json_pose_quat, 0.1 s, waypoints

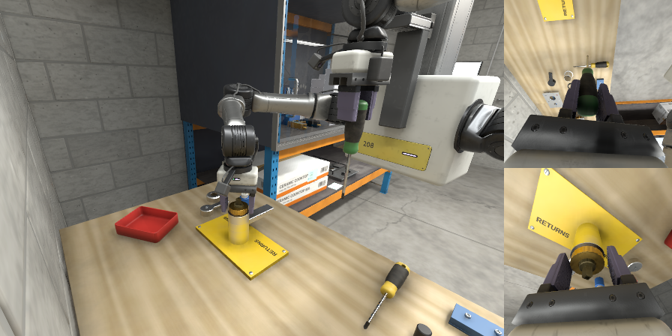R 534 -127 113, 0 0 -100, 79 -62 0, 59. L 393 69 366, -1 2 -100, -99 12 1, 28. Base. Camera 804 343 426, -52 -78 -36, -84 55 2
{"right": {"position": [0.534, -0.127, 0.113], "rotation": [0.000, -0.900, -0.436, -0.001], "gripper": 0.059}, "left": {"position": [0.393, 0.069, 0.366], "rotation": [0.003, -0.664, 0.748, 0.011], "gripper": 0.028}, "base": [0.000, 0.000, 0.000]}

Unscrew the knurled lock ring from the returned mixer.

{"right": {"position": [0.533, -0.126, 0.113], "rotation": [0.001, -0.902, -0.431, 0.000], "gripper": 0.060}, "left": {"gripper": 0.000}}
